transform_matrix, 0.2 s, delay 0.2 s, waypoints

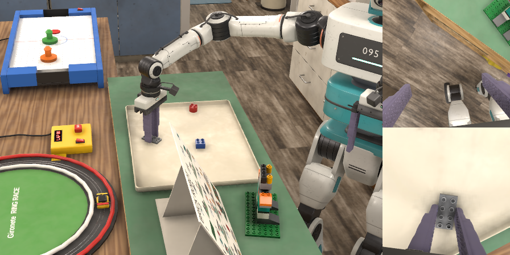R 422 -603 19, 0 0 -100, 99 13 0, 31. L 414 151 253, 0 0 -100, 0 -100 0, 128. Base. Camera 1664 483 1042, -69 -51 -51, -60 80 2
right matrix: -0.130 0.992 0.001 0.422 0.992 0.130 0.001 -0.603 0.001 0.002 -1.000 0.019; gripper: 0.031
left matrix: 1.000 0.001 0.000 0.414 0.001 -1.000 0.000 0.151 0.000 0.000 -1.000 0.253; gripper: 0.128
base: 0.000 0.000 0.000

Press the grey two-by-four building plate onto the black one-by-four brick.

right matrix: -0.130 0.992 0.002 0.427 0.992 0.130 -0.005 -0.577 -0.005 0.001 -1.000 0.067; gripper: 0.000
left matrix: 1.000 0.001 0.001 0.414 0.001 -1.000 0.000 0.152 0.001 0.000 -1.000 0.253
